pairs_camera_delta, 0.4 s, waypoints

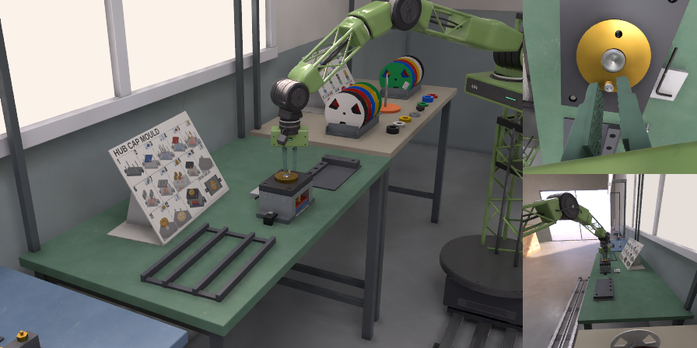R 88 -9 1825, 2 93 37, -100 -1 7, 17. Base. Camera 788, -2 -93 -37

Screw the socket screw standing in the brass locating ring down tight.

position x=+1 y=+2 z=+0 rotation rx=-0.4 ry=-30.5 rz=-12.1
